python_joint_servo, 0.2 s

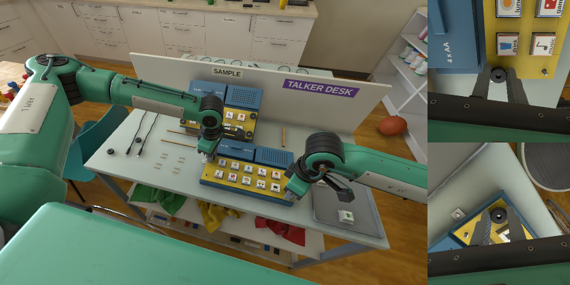R joints 71 45 -83 129 -104 93 20, 418 -153 53, -1 1 -100, -89 46 1, 25. L joints 92 37 -106 116 86 -75 -22, 492 122 50, 0 -1 -100, -98 19 0, 24. Torso joints 582. Base. Camera 130 18 569, 63 17 -76, 26 -97 0
right.servo_j([1.237, 0.784, -1.451, 2.253, -1.820, 1.620, 0.356])
right.gripper.move(0.025)
left.servo_j([1.614, 0.642, -1.851, 2.018, 1.494, -1.315, -0.378])
left.gripper.move(0.024)
torso.move(0.582)
base.move(0.000, 0.000, 0.000)

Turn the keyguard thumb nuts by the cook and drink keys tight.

right.servo_j([1.202, 0.779, -1.414, 2.250, -1.837, 1.648, 0.862])
right.gripper.move(0.009)
left.servo_j([1.624, 0.644, -1.865, 2.019, 1.492, -1.317, -0.876])
left.gripper.move(0.009)
torso.move(0.583)
